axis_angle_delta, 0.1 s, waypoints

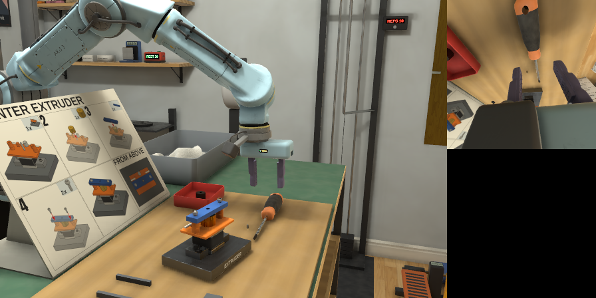R 691 -14 90, 6 0 -100, 100 -6 6, 48. Base. Camera 907 -843 361, -32 92 -23, 94 33 0

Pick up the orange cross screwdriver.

position: 0.8 4.3 -1.3; rotation: 0.09 -0.73 0.67 0.4
base: 0.0 0.1 0.0
